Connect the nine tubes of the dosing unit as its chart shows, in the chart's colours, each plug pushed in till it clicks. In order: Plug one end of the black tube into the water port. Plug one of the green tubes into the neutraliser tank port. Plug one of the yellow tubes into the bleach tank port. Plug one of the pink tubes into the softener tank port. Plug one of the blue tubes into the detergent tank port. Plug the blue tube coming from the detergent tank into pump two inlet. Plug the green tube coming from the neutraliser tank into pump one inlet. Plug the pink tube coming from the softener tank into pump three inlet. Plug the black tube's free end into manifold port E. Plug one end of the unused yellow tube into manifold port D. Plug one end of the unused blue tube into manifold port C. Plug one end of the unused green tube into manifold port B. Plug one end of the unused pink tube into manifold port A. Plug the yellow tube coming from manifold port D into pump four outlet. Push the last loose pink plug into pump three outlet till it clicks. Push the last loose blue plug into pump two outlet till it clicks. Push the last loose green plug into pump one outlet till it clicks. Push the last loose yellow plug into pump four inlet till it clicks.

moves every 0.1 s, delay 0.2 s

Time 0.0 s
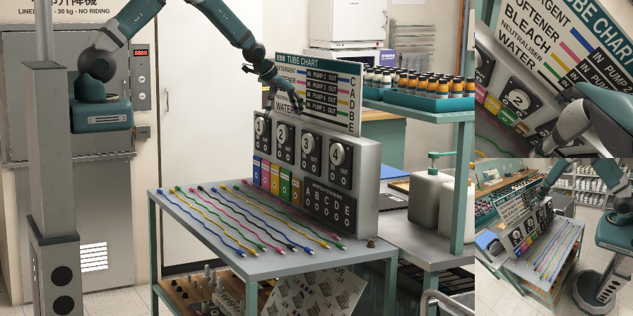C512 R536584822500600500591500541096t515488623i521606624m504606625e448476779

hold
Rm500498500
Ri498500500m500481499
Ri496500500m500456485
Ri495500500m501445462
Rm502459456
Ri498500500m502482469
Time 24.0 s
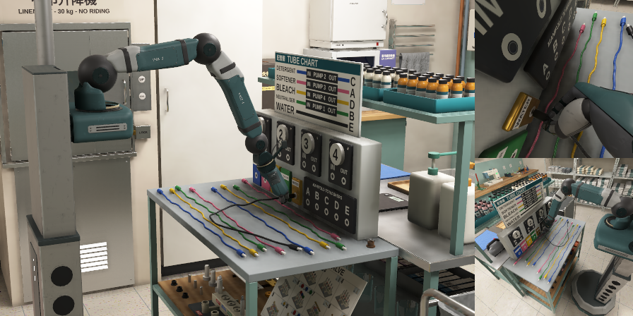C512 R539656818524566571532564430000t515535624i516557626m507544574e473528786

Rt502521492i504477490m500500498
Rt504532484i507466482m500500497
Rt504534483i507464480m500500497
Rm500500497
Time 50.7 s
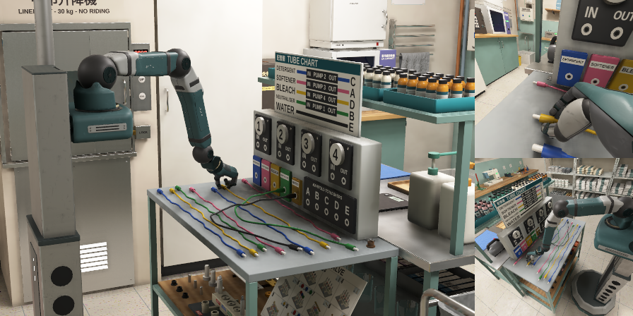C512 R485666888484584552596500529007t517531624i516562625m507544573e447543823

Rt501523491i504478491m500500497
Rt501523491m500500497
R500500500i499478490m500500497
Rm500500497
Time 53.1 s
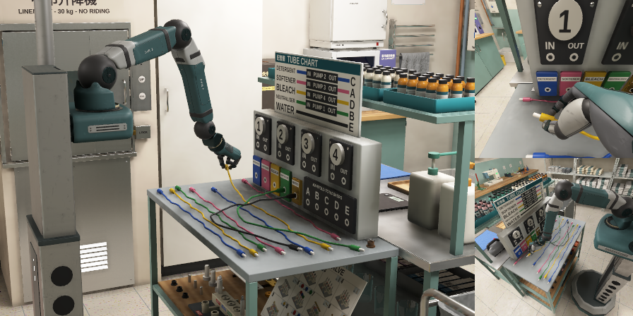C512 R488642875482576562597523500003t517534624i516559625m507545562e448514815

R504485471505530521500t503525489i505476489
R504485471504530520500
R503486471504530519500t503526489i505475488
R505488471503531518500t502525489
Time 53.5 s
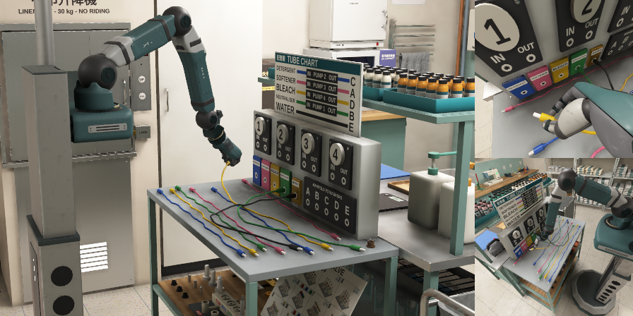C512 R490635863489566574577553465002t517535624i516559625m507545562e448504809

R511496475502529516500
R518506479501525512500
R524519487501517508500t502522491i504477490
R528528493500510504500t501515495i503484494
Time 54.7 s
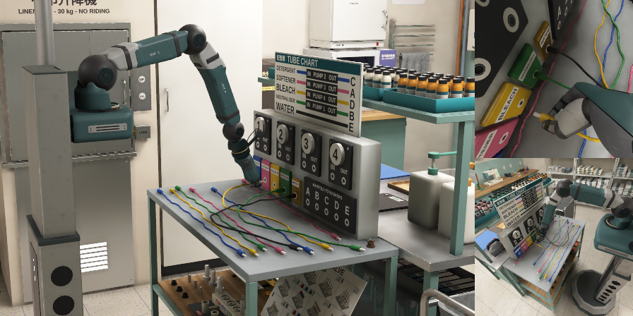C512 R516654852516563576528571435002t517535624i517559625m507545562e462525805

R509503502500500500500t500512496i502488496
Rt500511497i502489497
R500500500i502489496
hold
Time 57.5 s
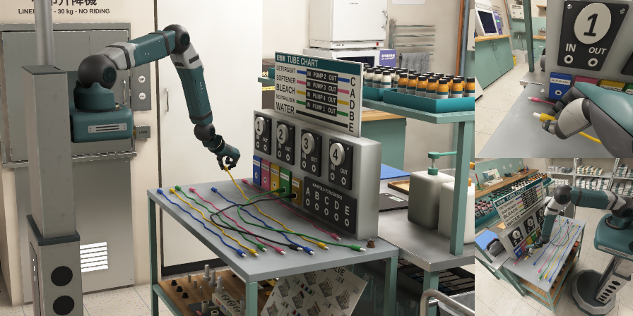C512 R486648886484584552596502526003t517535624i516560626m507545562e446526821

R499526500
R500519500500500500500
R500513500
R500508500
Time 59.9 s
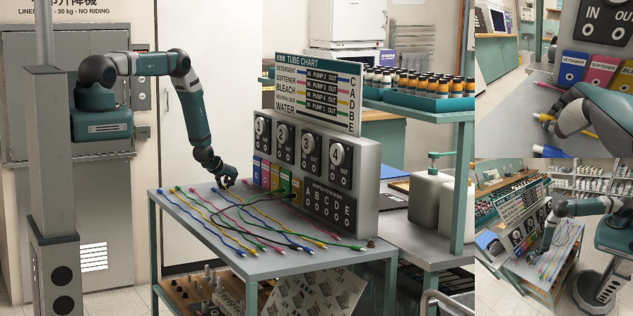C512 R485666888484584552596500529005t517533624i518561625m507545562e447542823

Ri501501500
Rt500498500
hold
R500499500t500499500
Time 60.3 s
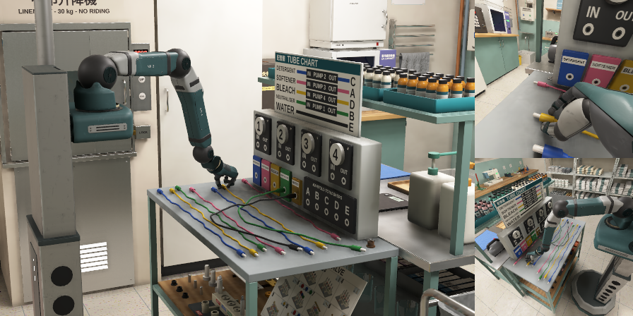C512 R485666888484584552596500529010t517529624i519564625m507545562e447542823

R500497500
R500495500t499499500i499501500m500499503
R501493499i498501500m500499507
R501490497t498499500i497502500m500498507
R502487494500501500500m499500506
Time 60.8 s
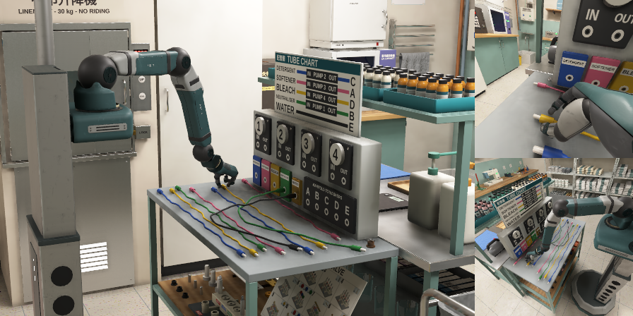C512 R485665888484584552596500529011t517528624i518565625m507544566e447541823

R503484490500502500500t499499500i498501500m499500505
R504483486500502500500m500500502
R504485487500502500500m500500502
R502490491m500501502
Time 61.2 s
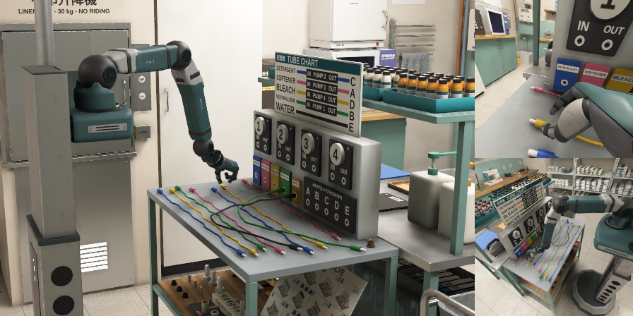C512 R487658883486584552596500527012t515528624i516566625m506543572e448534822

R501495496
hold
hold
R499508503501500501500t500501500i500499500
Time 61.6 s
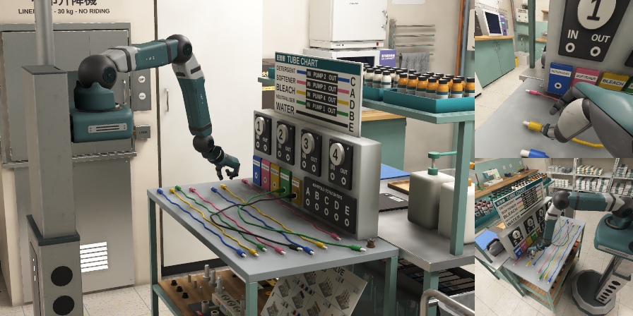C512 R487656882486584552597500526012t515528624i516566625m506544574e448530821

R497516506t500505499i500496499
R496521510t500501500i499500500
R496521511501499500500t501509498i501491498m500500499
R497516509t500498500i500502500m500499500
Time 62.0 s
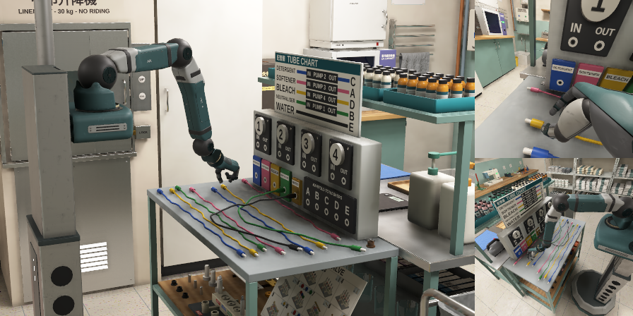C512 R486662885485583553596501526009t515530624i515564625m506544574e448536822

R498511506501499500500t500507498i501494498m500500499
R499507505t499495501i499504501m500500501
R499506504
R500504503t500500501i500500501
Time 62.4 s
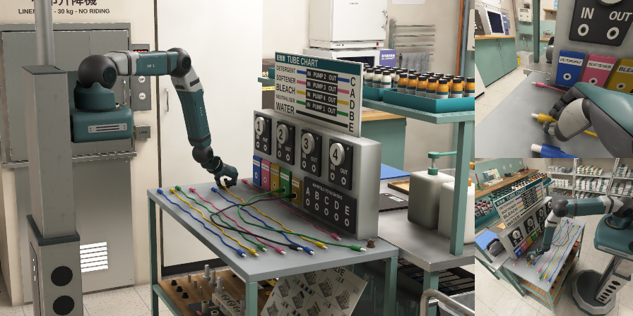C512 R485666887484583554596500527005t516533623i516561624m506544574e447542823

Rt500507498i501493498m500500497
Rt500507498
Rt499500500i500501500m500500497
Rt498500501m500500497
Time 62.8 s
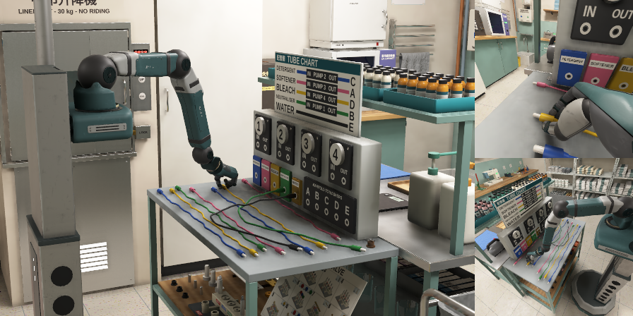C512 R485667888484583554596500527004t517534623i516560624m506544572e447543823

Rt499508498i501493498m500500497
Rt500518494i502483494m500500497
Rt501524490i504476490m500500497
Rm500500497
R500502499t501524490m500500497
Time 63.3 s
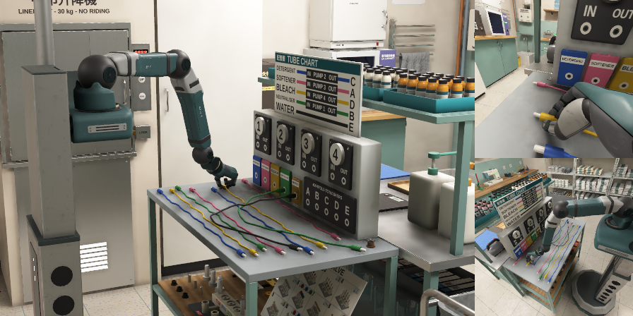C512 R485667888484583554596500527002t517535623i516560624m506544568e447543823

Rm500500497
R500500499
hold
R500498499m500501499
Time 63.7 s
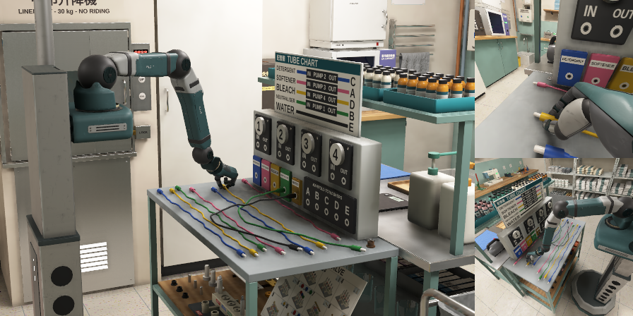C512 R485667888484583554596500527001t517535623i516560624m507544564e447543823

R500497499
R500495500
R500495500
hold
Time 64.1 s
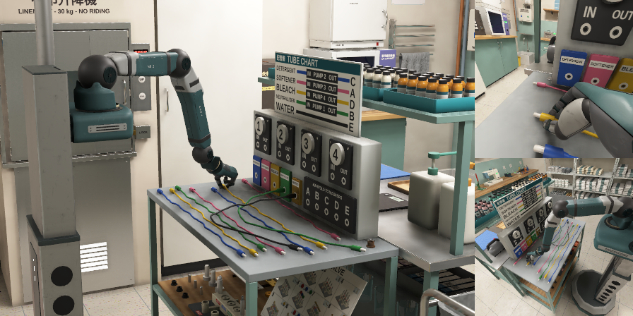C512 R485666888484583554596501527002t516536623i516560624m507545563e447542823

hold
hold
R501491497
R502480494500501500500
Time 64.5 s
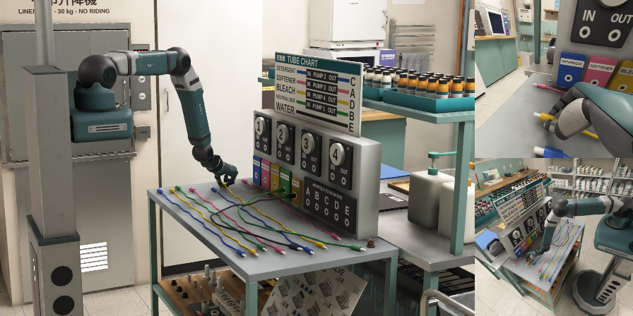C512 R485665888484583554596501527002t516536623i516560624m507545563e447541823

R504469491501503502500
R504464486501506505500
R505463480502511510500
R505465475504517515500
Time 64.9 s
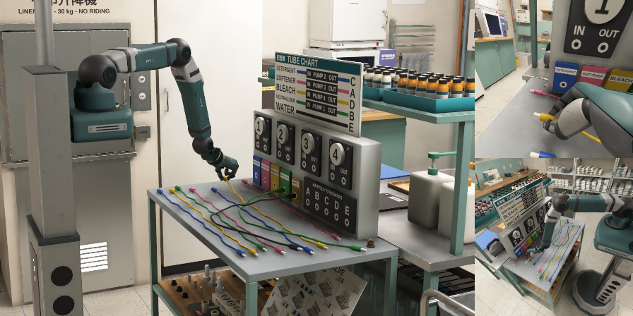C512 R486652883484581556598505521002t516536623i516560624m507545563e447529821

R505472472506522519500
R505480471506526521500
R505485471506528522500
R504486470506529522500
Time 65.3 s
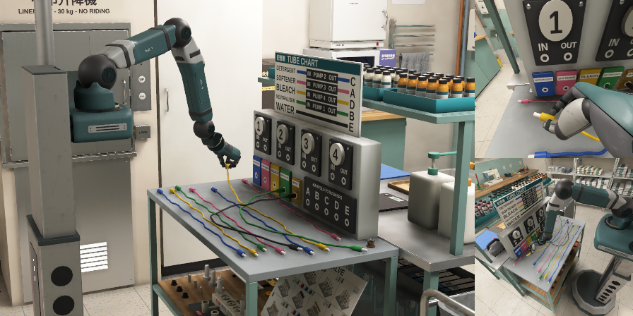C512 R488641874483573566596527494002t516536623i516560624m507545563e448514815

R503485470505529521500
R504485470505530520500
R504486471504530520500
R505488472504530519500
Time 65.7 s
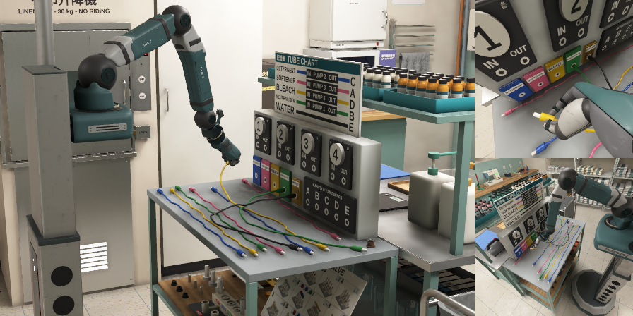C512 R490634860495562578569559457002t516536623i516560624m507545563e448505809

R510496475503528516500
R517507479502525513500
R525519487501517508500
R529528494500510504500
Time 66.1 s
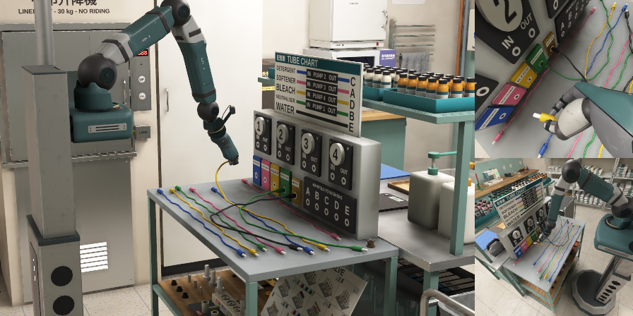C512 R495633851511560579537571441002t515536623i516560624m507545563e450501804

R530533497500505501500
R529533498500503500500
R528530500500502500500
R527526502
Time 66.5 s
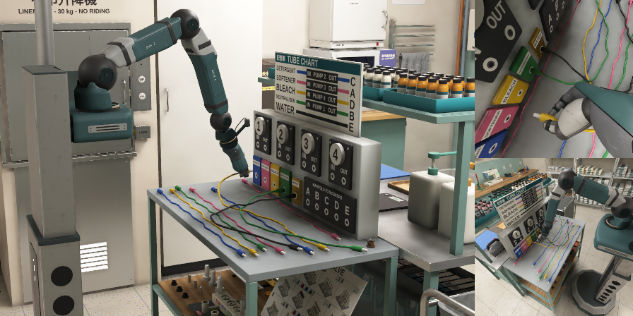C512 R507646850517561578529572437002t516536623i516560624m507545563e457514805

R524520502500501499500t504523490m500500499
R520513503
R517509504500500500500
R515506505
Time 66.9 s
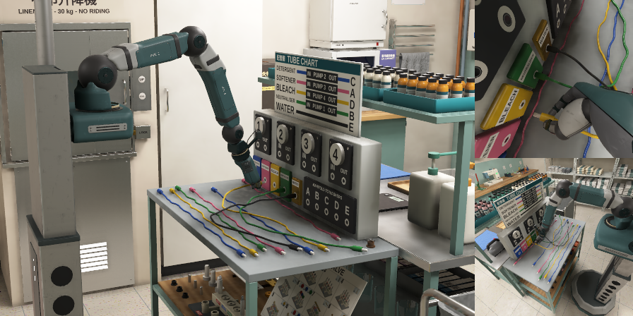C512 R518655852519561577528572437002t517536623i516560624m507545562e462525805

R509504503500500500500
hold
hold
R500499499
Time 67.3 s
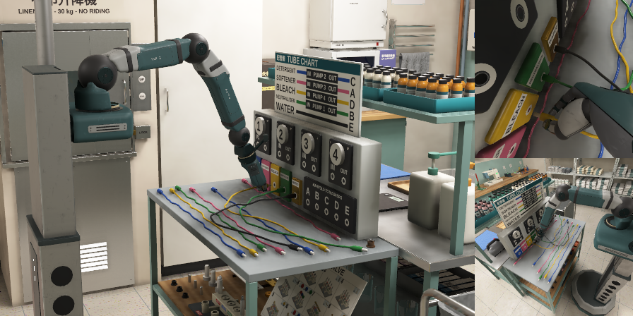C512 R521656854519561577528572436002t517536623i516560624m507545562e463529805

hold
hold
R503500501500501501500
R505500501500502501500
R506500502500502501500
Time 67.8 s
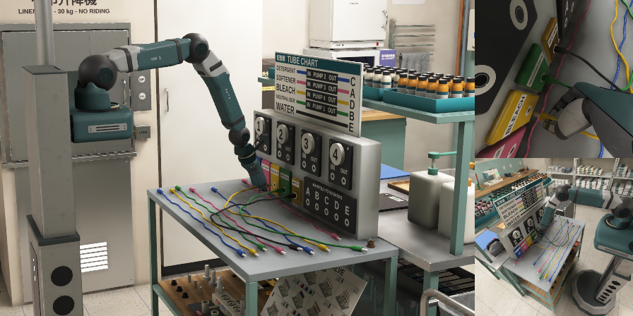C512 R521656853519561577528572436002t517536623i516560624m507545562e463529805

R506500502
R505499502500501500500
R504499501
R504500501
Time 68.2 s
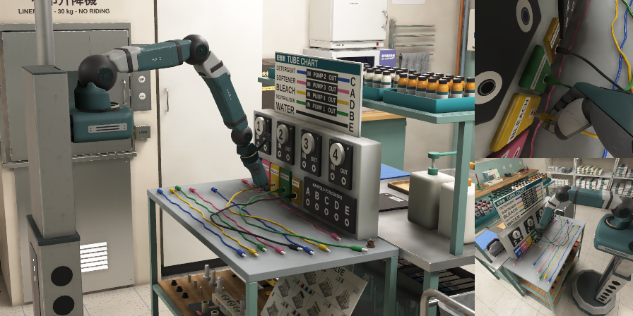C512 R523656854520561577526572436002t517536623i516560624m507545562e463530805

R504500502
hold
hold
hold
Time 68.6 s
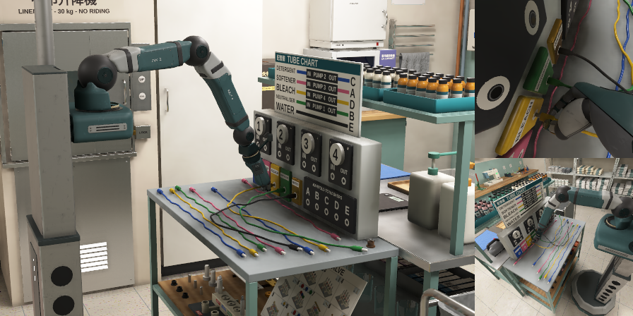C512 R525656855520561577525572436002t516536623i516560624m507545562e463531805

R503500502t503525489i505475489
R505500504i505475488
R506499505t503526488
R507499506i505474488
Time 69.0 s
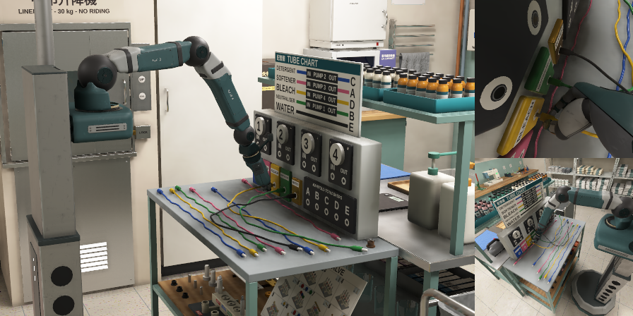C512 R525656855520561576525572435002t515536623i516560624m507545562e464532805

hold
hold
hold
hold
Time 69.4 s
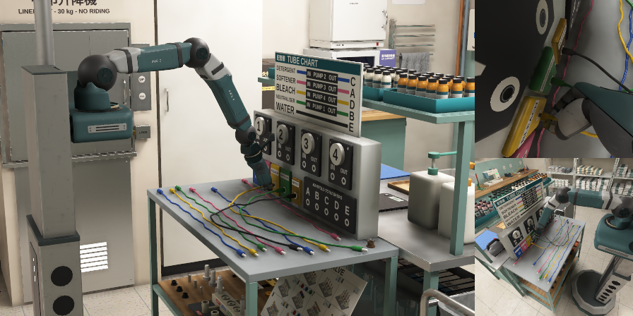C512 R526656856520561576525572435001t515536623i516560624m507545562e464533805

R502499501t502513495i502486495
R500500500500500500500t501500500i500499500
R499500500t500498500i500502500
R497500499
R494500498501499498500
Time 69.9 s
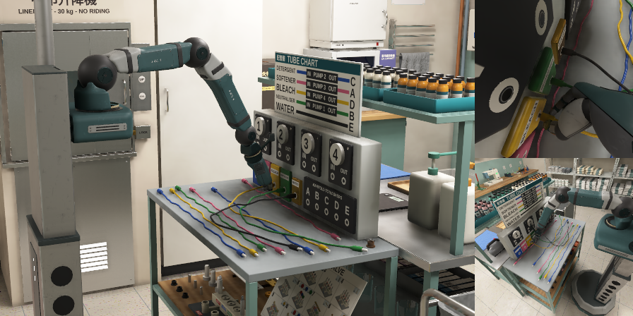C512 R526656856520561576525572435004t516534623i515562625m507545562e464532805

R491501496501499497500
R491501496501499498500
R493501497501499498500
Rt500498500i500498500m500500501
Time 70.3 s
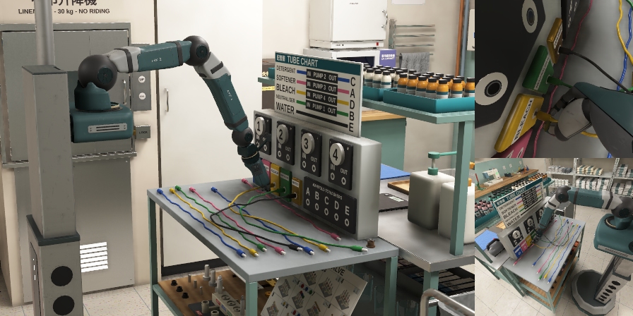C512 R523656855521560577527572437005t516534623i516563624m507545562e463530805

Rt500496501i500500501m500499505
Ri500501501m500497506
Rt500497501i500502500m500499507
Rt500503501i500496500m499500508
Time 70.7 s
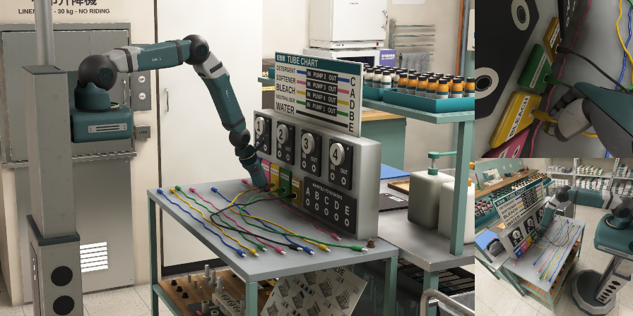C512 R522657854521559578529573437007t515531624i516563625m507543567e463530805

Ri500496500
R500501499
Rt499505500i500496500
Ri500496500
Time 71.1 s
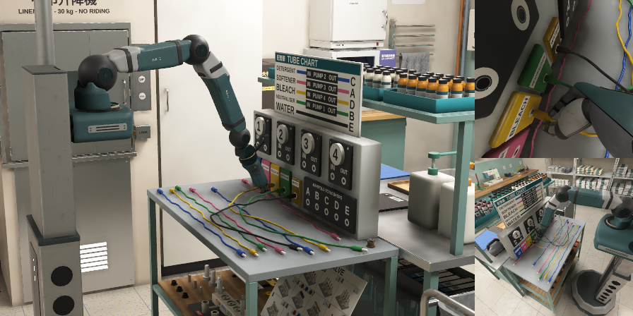C512 R522657854521559578529572437003t516534624i516560625m506543574e463530805

Rt500505500i501496500
Rt500501500i500499500
Rt502512495i502488495m500500498
Rt503525489i504476489m501500497
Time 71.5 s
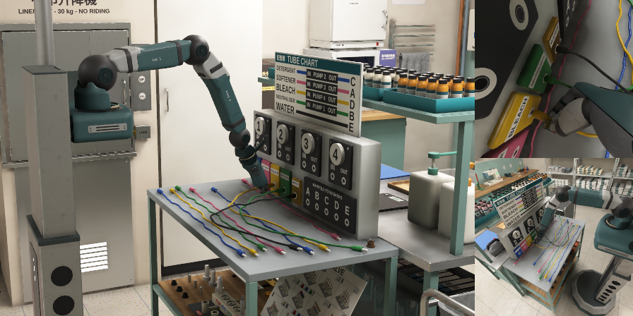C512 R522657854521559578529572437000t515536625i516558626m506543574e463530805

Rt504532485i506469484
R500500500t504532485m500500497
Ri506469483m500500497
Rt504532484m500500497
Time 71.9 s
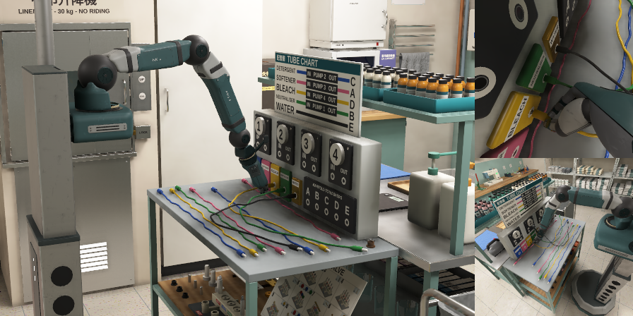C512 R522657854521559578529573437000t515538624i516556625m506543571e463530805

Rt504533483i506468482m500500497
R501499501t505534482i507467481m500500497
R503499502m500500497
R505498503m500500497
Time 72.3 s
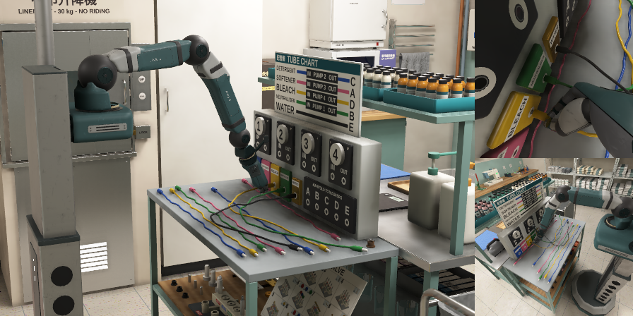C512 R522657854521559578529572437000t515539624i516556625m506544567e463530805

R507498505
R509497506m500501498
R511497507
R512496508
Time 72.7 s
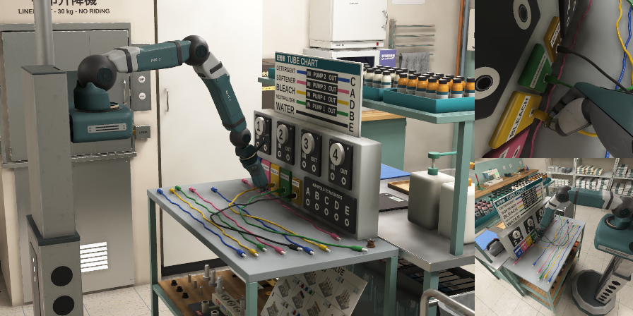C512 R523657855520560578528572437000t514539624i516556625m507544564e463531805

R513496509
R511496508
R512495509
hold
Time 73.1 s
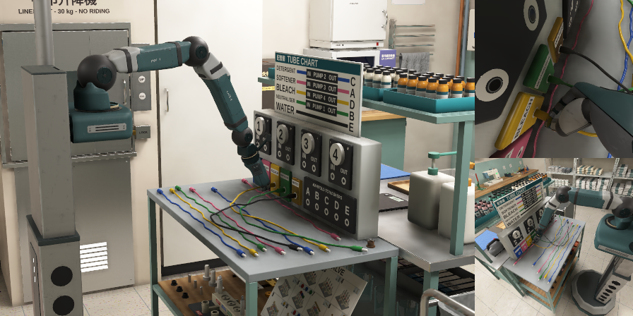C512 R524656855520560577528572437000t513540623i516557626m507545564e463532805

R512495509
hold
R512495509
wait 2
R505498503
R499501498
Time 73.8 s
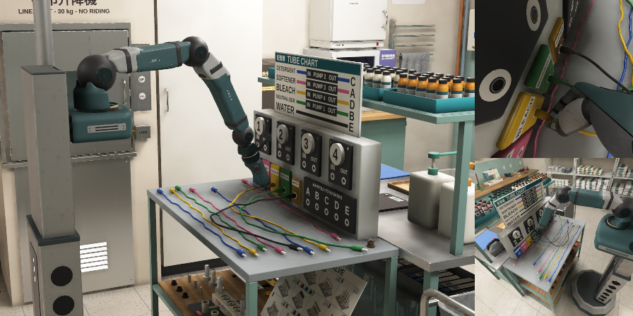C512 R524656856520561577527572436000t513540623i516558626m507545564e463532805

R498502497
hold
R499500499500500500500
R500500499
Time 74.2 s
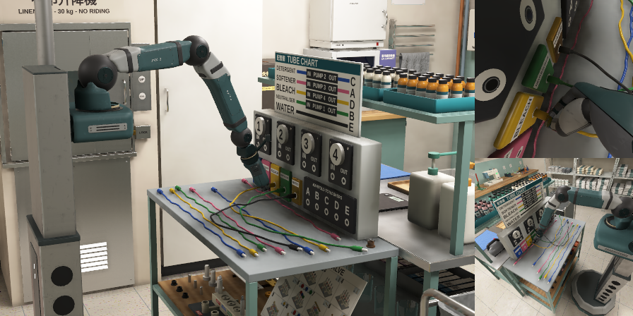C512 R524657855521559578528573437000t514540623i516556625m507545564e463531805

hold
Rt505532483m500500499
Rt504523489i505475487m500500502
Rt502504497i501493496m500499505
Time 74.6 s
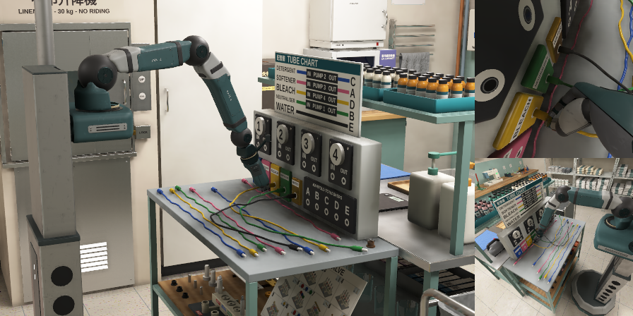C512 R524657855521559578528573437000t514540623i516556625m507545563e463531805

Rt501491501i499507500m500499509
Rt501489501i499509500
Rt500489501i499509500m500500505
Rt500495501i500504501
R500500500t500499500m500500502
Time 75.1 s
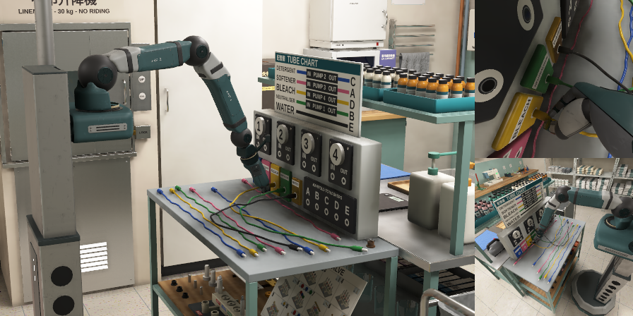C512 R523657855521559578528573437007t515531624i515563625m507544572e463531805

R500499499i500499500
R499494493500501500500t500501500
R498488487500502500500
R491483484
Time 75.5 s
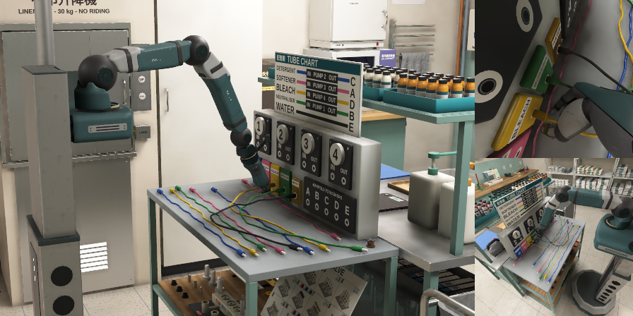C512 R523655853522559578528572437011t515528624i515565625m507544574e463530804

R482481485500500500500
R474478491498493497500
R471479498496484495500
R480486510493475492500
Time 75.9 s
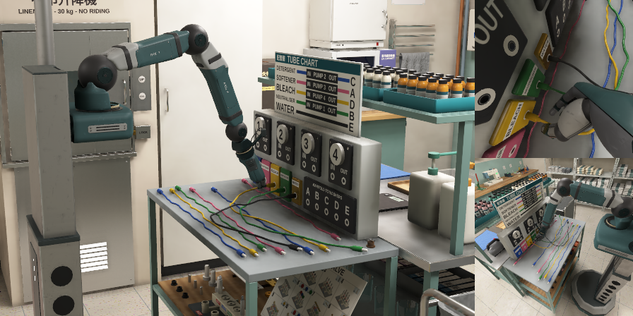C512 R515647848519560578533571438011t515529624i515565625m507544574e462518802

R491493521491469489500
R498497527490467488500
R498498528489466487500
R497497527489467487500
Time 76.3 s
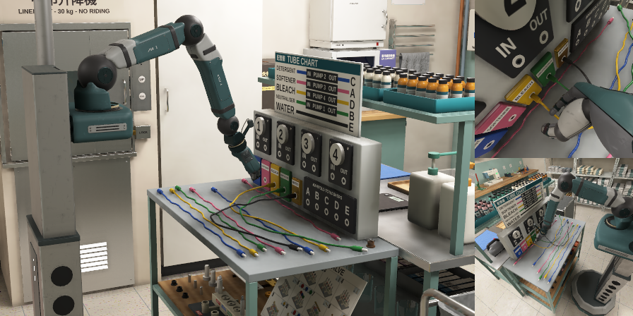C512 R511644854498567574564558449011t515529624i515565625m507544574e459515804

R497497527490467486500
R497497528490467486500
R496497528489467486500
R495497528489467485500
